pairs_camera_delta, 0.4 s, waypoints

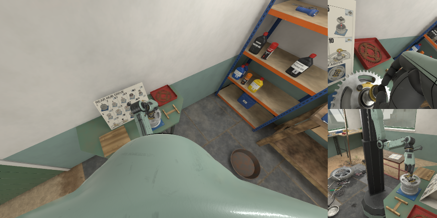R -104 17 923, -1 53 85, 53 -72 45, 7, tips 23 37 128, 24 73 131, 8 54 76, -14 51 67. Base. Head -3 58. Camera 992, 0 -53 -85

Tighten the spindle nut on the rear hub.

position x=-1 y=+2 z=+0 rotation rx=-0.6 ry=+19.7 rz=+31.2 grip=-7 thumb thumb_x=+0 thumb_y=+7 thumb_z=-3 index index_x=+1 index_y=-9 index_z=-5 middle middle_x=+0 middle_y=+0 middle_z=+0 ring ring_x=+0 ring_y=+0 ring_z=+0 | base forward=+0 left=+0 turn_left=+0.0
